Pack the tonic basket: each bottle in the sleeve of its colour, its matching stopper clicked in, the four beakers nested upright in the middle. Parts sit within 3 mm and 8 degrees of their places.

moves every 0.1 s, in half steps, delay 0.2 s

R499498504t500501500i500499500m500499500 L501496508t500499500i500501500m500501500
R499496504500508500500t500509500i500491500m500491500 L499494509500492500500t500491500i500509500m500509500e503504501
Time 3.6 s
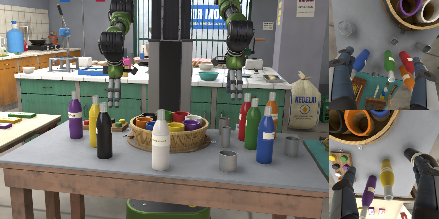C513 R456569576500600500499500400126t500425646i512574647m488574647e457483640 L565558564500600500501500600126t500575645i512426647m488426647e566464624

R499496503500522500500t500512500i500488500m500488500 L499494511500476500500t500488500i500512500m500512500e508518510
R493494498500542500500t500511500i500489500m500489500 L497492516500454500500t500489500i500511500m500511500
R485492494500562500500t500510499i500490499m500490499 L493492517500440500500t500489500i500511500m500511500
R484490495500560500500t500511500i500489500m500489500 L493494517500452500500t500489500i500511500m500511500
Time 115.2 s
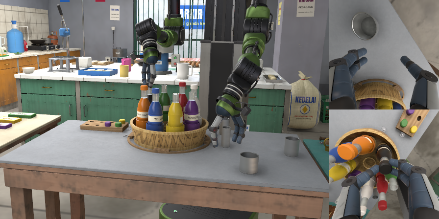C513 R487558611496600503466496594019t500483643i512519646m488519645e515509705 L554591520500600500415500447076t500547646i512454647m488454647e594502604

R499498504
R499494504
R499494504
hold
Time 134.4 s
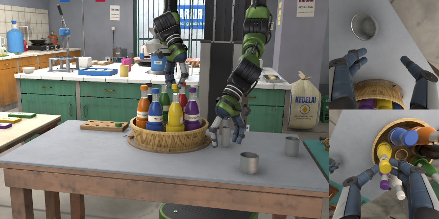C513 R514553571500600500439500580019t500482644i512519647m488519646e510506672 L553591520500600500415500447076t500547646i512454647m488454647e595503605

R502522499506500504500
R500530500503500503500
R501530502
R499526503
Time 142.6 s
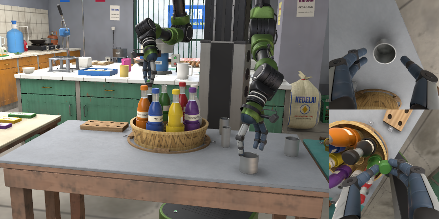C513 R490556629499600500464500593019t500482644i512518646m488518646e526506720 L572595515500600500424501435076t500547646i512454647m488454647e600503603

R559494474499488498500
R535514484
R517520494499496498500
hold
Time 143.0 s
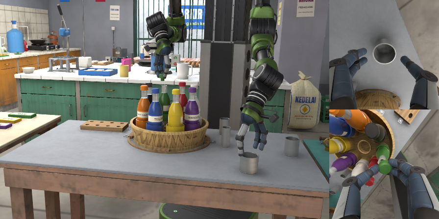C513 R502550623500600500456500590019t500482644i512518646m488518646e520506721 L572595515500600500424501435076t500547646i512454647m488454647e600503603

hold
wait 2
R501500502503500501500
R500502500
R500504500505500503500
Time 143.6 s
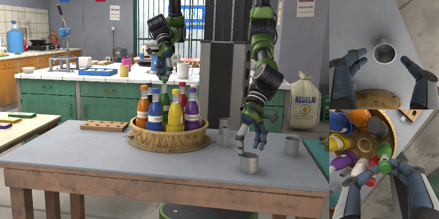C513 R503552622500600500455500589019t500482644i512518646m488518646e519506721 L572595515500600500424501435076t500547646i512454647m488454647e600503603

R500506500505500503500
R500512500
R498518501503500501500
R499522503502500499500
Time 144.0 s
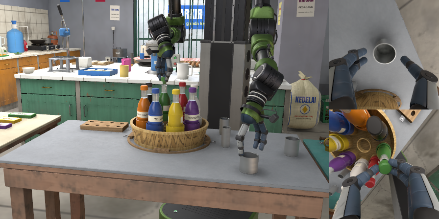C513 R503553622499600502455498589019t500482644i512518646m488518646e518507720 L572595515500600500424501435076t500547646i512454647m488454647e600503603

R499522503
R501524502
R501524502
R501524502t500527487m500475489
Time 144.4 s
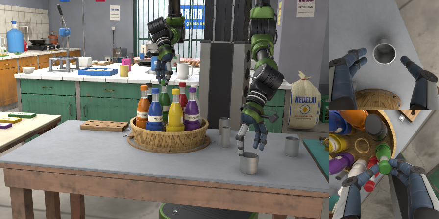C513 R503557622499600504455496589019t500482644i512518646m488518646e518507719 L572595515500600500424501435076t500547646i512454647m488454647e600503603

R499530504
Rt500527486m500476490
hold
R499516504
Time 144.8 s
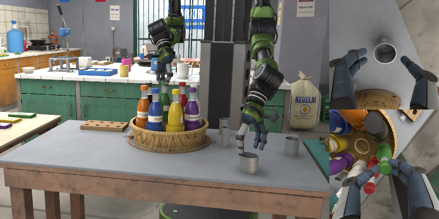C513 R503558622499600503455497589019t500482643i512518646m488519646e518507719 L572595515500600500424500435076t500547646i512454647m488454647e600502603

R499504504
R499496504
R499492504
R499492504
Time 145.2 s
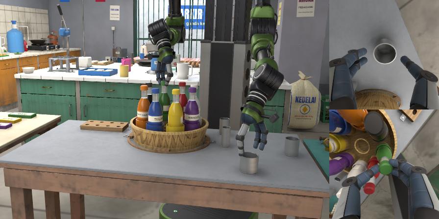C513 R503558622499600504455496589019t500483643i512518645m488519646e518507719 L572595515500600500424500435076t500547646i512454647m488454647e600502603

hold
hold
hold
hold
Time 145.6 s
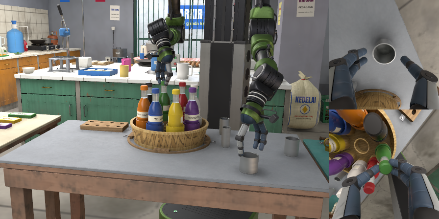C513 R503558622499600504455496589019t500483643i512519646m488520646e518507719 L572595515501600500424501435076t500547646i512454647m488454647e600503603

hold
R501496502500502500500t500514495i500488496m500487496 L498510501499500503500t500495500i500505500m500505500
Rt500501500i500499500m500499500 L498522501
R501496502500504500500t500499500i500501500m500501500 L499530503t500495500i500505500
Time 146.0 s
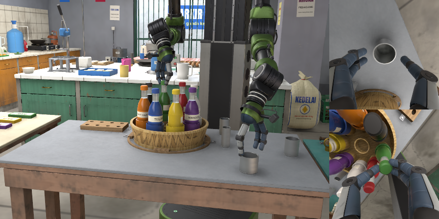C513 R503557622499600504455496589019t500483643i512519646m488520646e518507719 L572596515500600500424500435075t500546646i512455647m488454647e600503603

R501496502498504501500t500498500i500503500m500503500 L501530502t500495500i500505500m500505500
R501484502t500497499i500503499m500503499 L501524502t500495500i500505500m500505500
R497470505498502501500t500494500i500506500m500506500 L501516502t500495500i500505500m500505500
R484460509497508499500t500492501i500506500 Lt500495500i500505500m500505500
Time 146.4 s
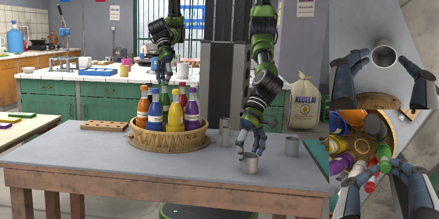C513 R503557622499600504457496590025t500480644i512521646m488522647e518507719 L572600515499600500424500435064t500541646i512460647m488460647e599501600

R465458516496516499500 Lt500495500i500505500m500505500
R437472525496526499500 Lt500495500i500505500m500505500
R411488536496534501500t500498501 Lt500499500i500501500m500501500
R392504542498538501500 Lt500494499i500504499m500504499
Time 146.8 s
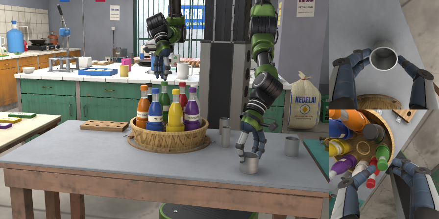C513 R500551623500600502462498593037t500472645i512527646m488527647e519507720 L572602515499600500424499435055t500536646i512465647m488464647e599500599

R384510545498542501500 Lt500489498i500508499m500508499
R382514545498542501500 Lt500486497i500510498m500511498
R382514545499542503500 L501496502i500510498
R389516545501542502500 L501482502t500486497i500511498m500512498
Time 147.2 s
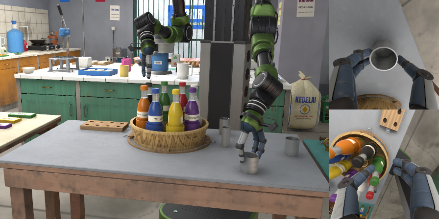C513 R482551630501600500484500599039t500471645i512527646m488527647e526506719 L572602515499600500424499435053t500535645i512465647m488465647e599501599

R397514540501538502500 L499462504500502500500
R418510533501530502500 L497430505500504500500
R439508525501522502500 L494402508500508500500
R465504516 L490382516500512500500
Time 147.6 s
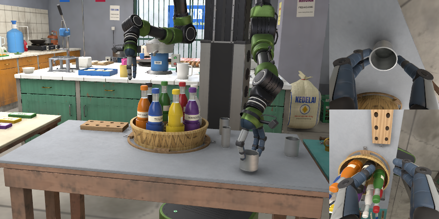C513 R464553636501600499507501600039t500471645i512527646m488528647e529507712 L572598515499600500424499436052t500534645i512465647m488465647e599501601

L485372524500514500500
L478372535500518500500
L468376544500520500500
L458386558500522500500
